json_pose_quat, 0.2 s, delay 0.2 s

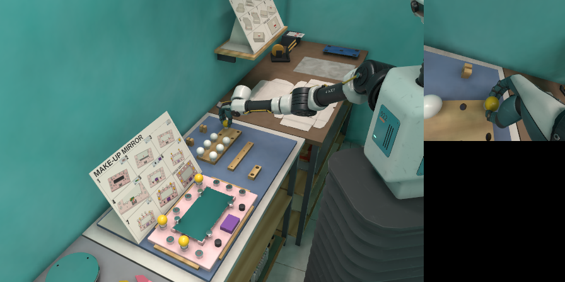R 351 -757 63, 0 0 -100, 38 -92 0, 28, tips 15 25 124, 24 68 125, 6 68 125, -10 40 59, -21 40 53. Base. Camera 574 660 1024, -8 -80 -60, -99 13 -3
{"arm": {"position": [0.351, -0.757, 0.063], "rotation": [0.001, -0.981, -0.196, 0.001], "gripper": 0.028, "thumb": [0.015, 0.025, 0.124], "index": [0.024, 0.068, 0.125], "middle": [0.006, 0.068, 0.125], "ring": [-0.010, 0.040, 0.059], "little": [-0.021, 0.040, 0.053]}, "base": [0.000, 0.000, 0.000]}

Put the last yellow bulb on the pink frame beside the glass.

{"arm": {"position": [0.359, -0.736, 0.095], "rotation": [0.002, -0.976, -0.219, 0.008], "gripper": 0.014, "thumb": [0.016, 0.039, 0.121], "index": [0.023, 0.059, 0.123], "middle": [0.006, 0.061, 0.123], "ring": [-0.010, 0.041, 0.057], "little": [-0.021, 0.041, 0.052]}}
